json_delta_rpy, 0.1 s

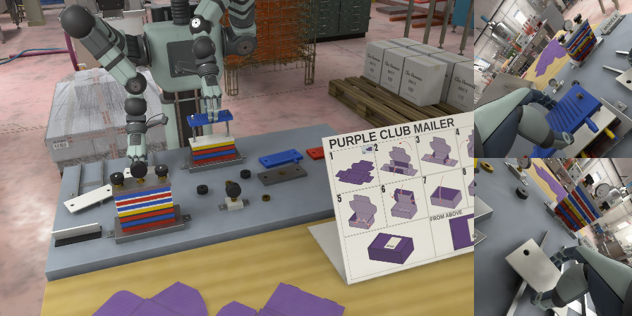R 429 -221 20, 0 1 -100, 97 -24 -1, 61, tips 12 3 104, 20 77 105, 5 77 105, -8 33 56. L 422 2 168, 0 -3 -100, -100 -1 0, 53, tips 12 -6 105, 20 -71 105, 6 -72 105, -9 -36 47. Base. Camera 1526 -210 648, -84 22 -49, 28 96 -4

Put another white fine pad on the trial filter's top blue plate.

{"right": {"grip": 0.54, "thumb": {"thumb_x": 0.0, "thumb_y": 1.9, "thumb_z": -0.1}, "index": {"index_x": 0.0, "index_y": -1.7, "index_z": 0.0}, "middle": {"middle_x": 0.0, "middle_y": -1.4, "middle_z": 0.0}}, "left": {"position": {"x": -0.9, "y": -0.2, "z": -6.8}, "grip": 0.47, "thumb": {"thumb_x": -0.1, "thumb_y": 1.2, "thumb_z": -0.1}, "index": {"index_x": -0.2, "index_y": -1.2, "index_z": 0.2}, "middle": {"middle_x": -0.3, "middle_y": -1.2, "middle_z": 1.0}}}
